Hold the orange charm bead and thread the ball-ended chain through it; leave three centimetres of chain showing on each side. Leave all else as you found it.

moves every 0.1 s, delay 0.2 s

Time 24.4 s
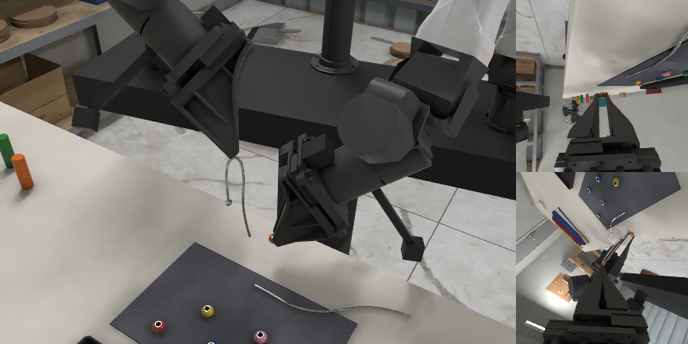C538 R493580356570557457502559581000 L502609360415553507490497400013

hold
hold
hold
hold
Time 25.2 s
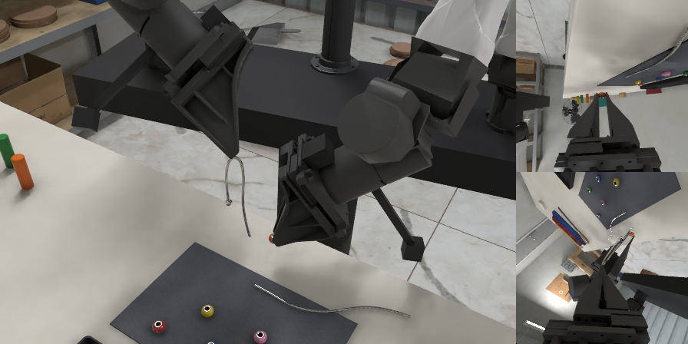C538 R493580356570557457502559581000 L502609360415553507490497400013

hold
hold
hold
hold
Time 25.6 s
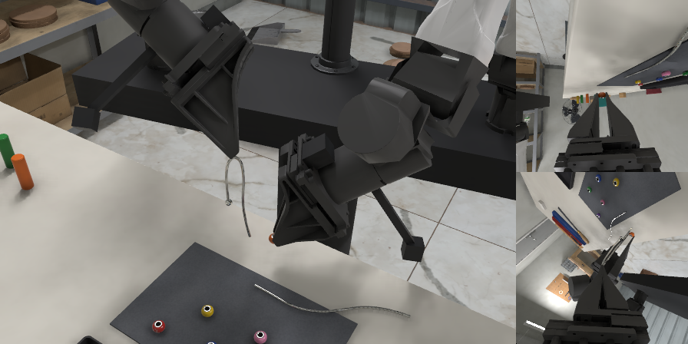C538 R493580356570557457502559581000 L502609360415553507490497400013

hold
hold
hold
hold
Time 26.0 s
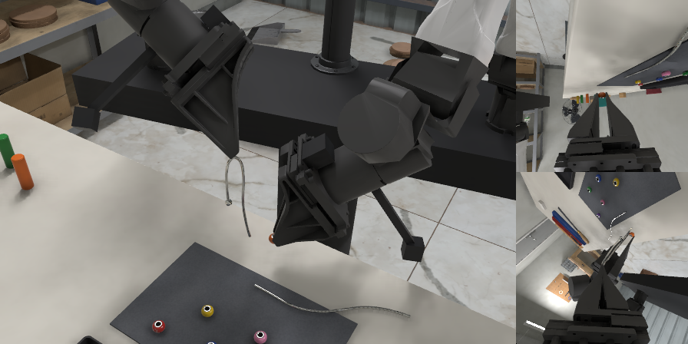C538 R493580356570557457502559581000 L502609360415553507490497400013

hold
hold
hold
hold
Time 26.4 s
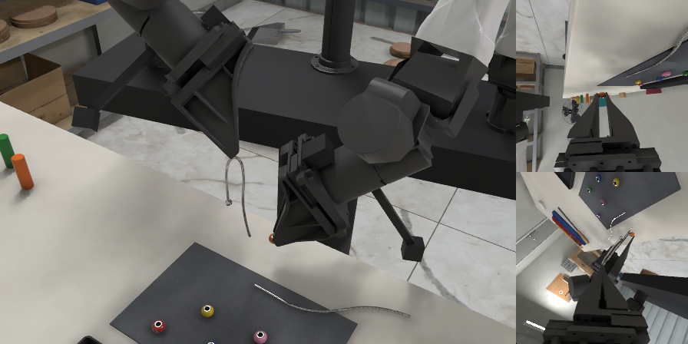C538 R493580356570557457502559581000 L502609360415553507490497400013

hold
hold
hold
hold
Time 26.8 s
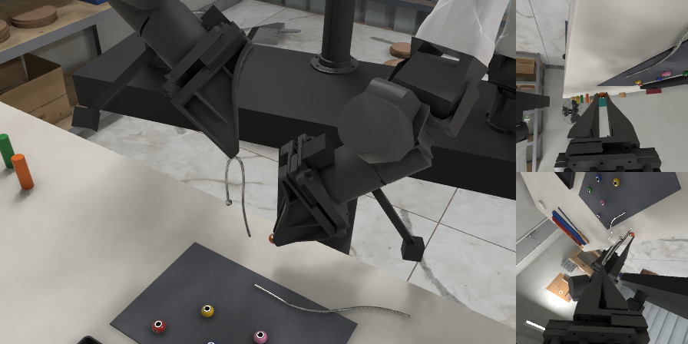C538 R493580356570557457502559581000 L502609360415553507490497400013

hold
hold
hold
hold
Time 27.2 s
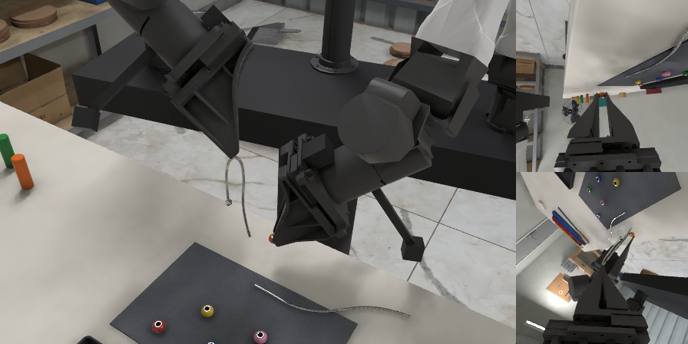C538 R493580356570557457502559581000 L502609360415553507490497400013

hold
hold
hold
hold
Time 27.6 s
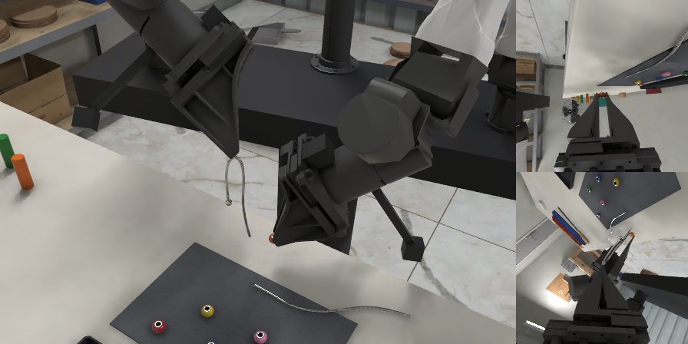C538 R493580356570557457502559581000 L502609360415553507490497400013

L494498499
L488499498
L485500496
L483501497
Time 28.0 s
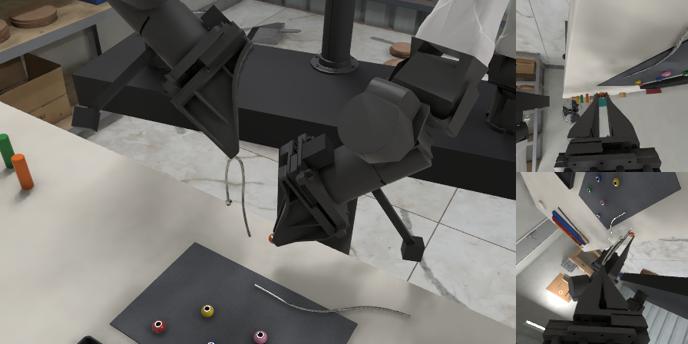C538 R493580356570557457502559581000 L501609360415552507490498400013

L485501499
L487501499
L492500499
L495500499
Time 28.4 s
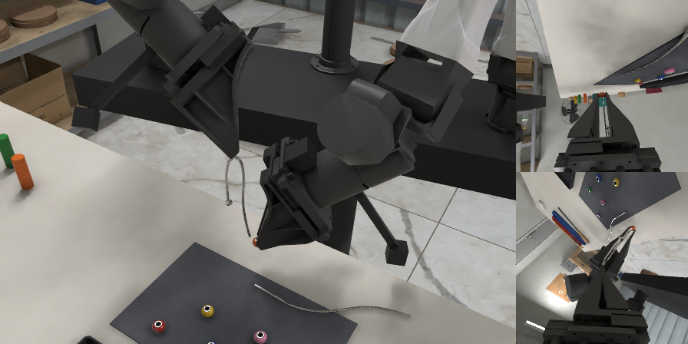C538 R493580356570557457502559581000 L496609359415552507490497401013

hold
hold
hold
hold
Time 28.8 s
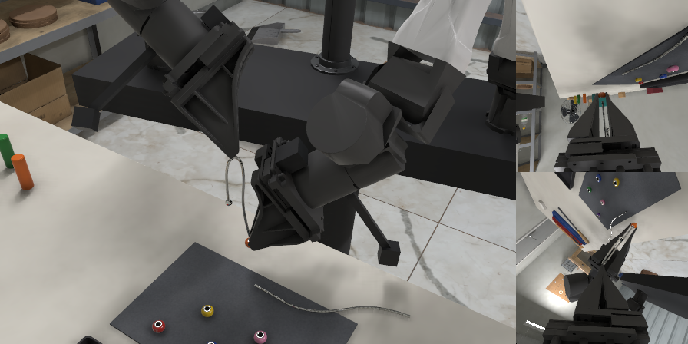C538 R493580356570557457502559581000 L495609359415552507490497401013

hold
hold
hold
hold
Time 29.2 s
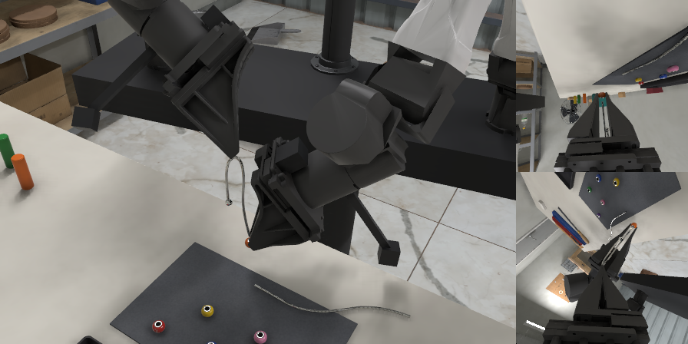C538 R493580356570557457502559581000 L495609359415552507490497401013

hold
hold
hold
hold
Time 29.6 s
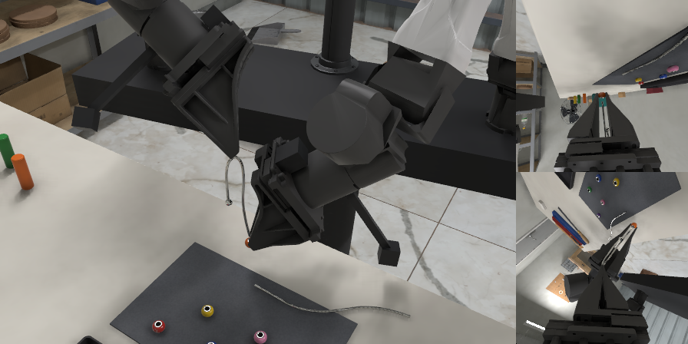C538 R493580356570557457502559581000 L495609359415552507490497401013

hold
hold
hold
hold
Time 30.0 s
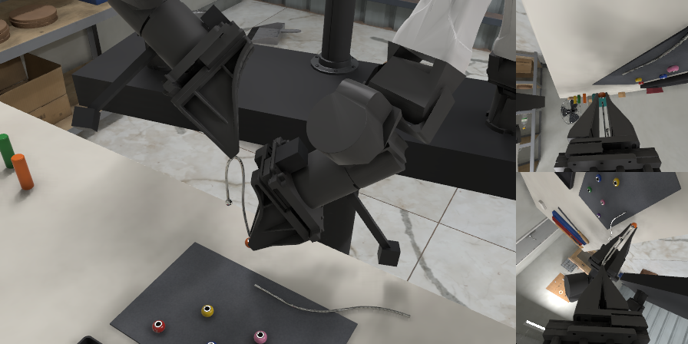C538 R493580356570557457502559581000 L495609359415552507490497401013

hold
hold
hold
hold
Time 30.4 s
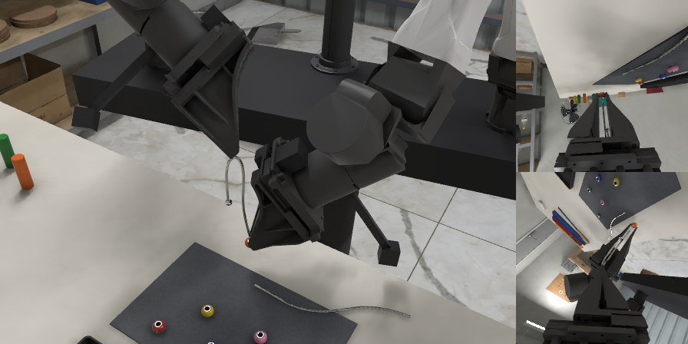C538 R493580356570557457502559581000 L495609359415552507490497401013

hold
hold
hold
hold
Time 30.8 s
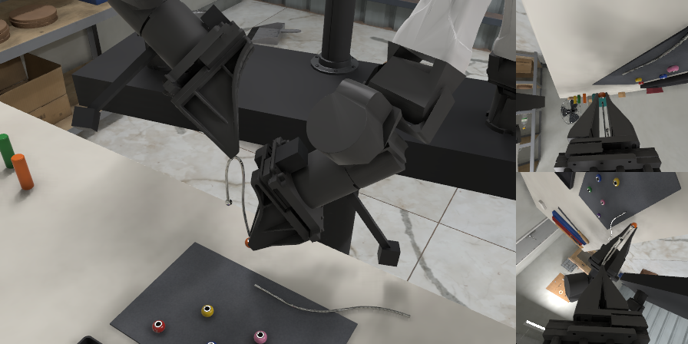C538 R493580356570557457502559581000 L495609359415552507490497401013

hold
hold
hold
hold
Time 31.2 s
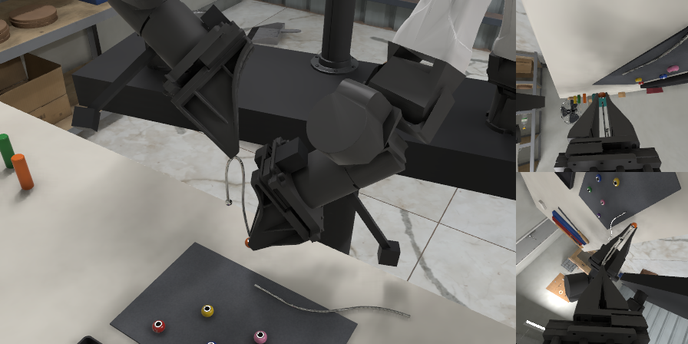C538 R493580356570557457502559581000 L495609359415552507490497401013

hold
hold
hold
hold
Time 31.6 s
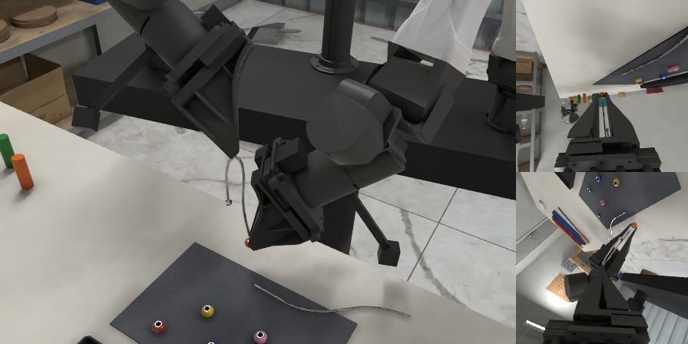C538 R493580356570557457502559581000 L495609359415552507490497401013

hold
hold
hold
hold
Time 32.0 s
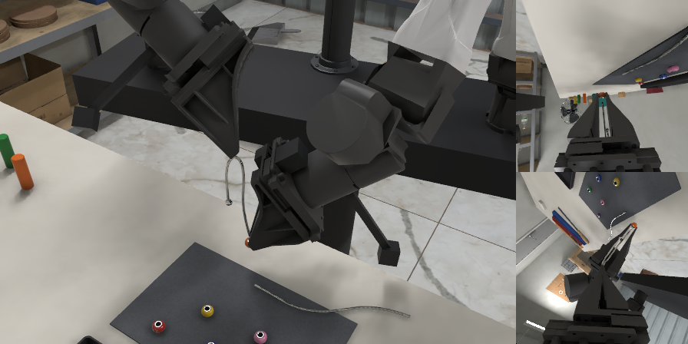C538 R493580356570557457502559581000 L495609359415552507490497401013

hold
hold
hold
L499499500
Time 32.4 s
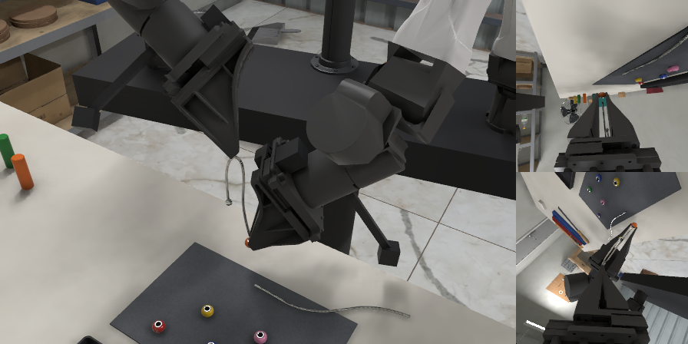C538 R493580356570557457502559581000 L494609359415552507490497401013

L499498501
L499497502
L500497501
hold
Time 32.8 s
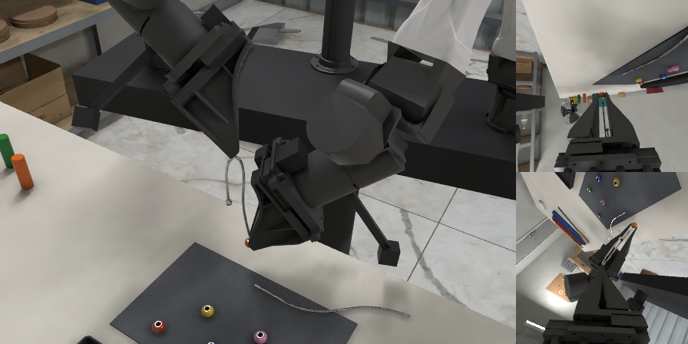C538 R493580356570557457502559581000 L494609359415552507490497401013

hold
hold
hold
hold
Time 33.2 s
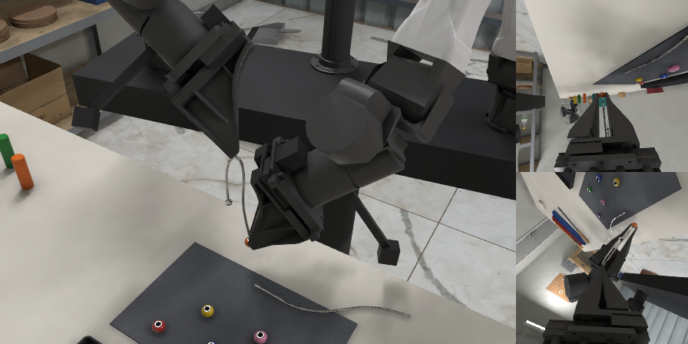C538 R493580356570557457502559581000 L494609359415552507490497401013

hold
hold
hold
hold
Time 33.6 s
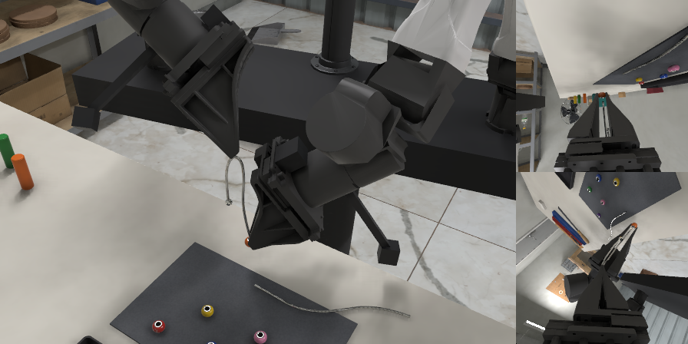C538 R493580356570557457502559581000 L494609359415552507490497401013

hold
hold
hold
hold
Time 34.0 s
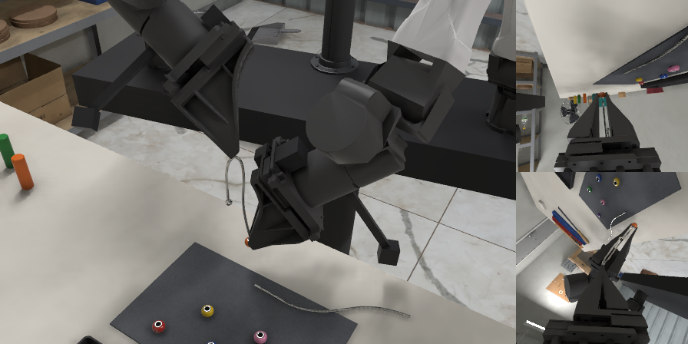C538 R493580356570557457502559581000 L494609359415552507490497401013

hold
hold
hold
hold
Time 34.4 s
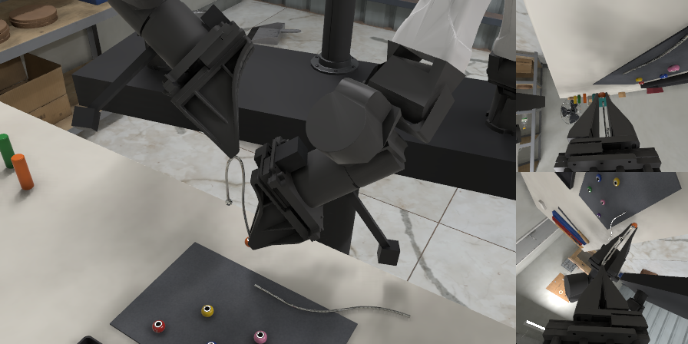C538 R493580356570557457502559581000 L494609359415552507490497401013

hold
hold
hold
hold
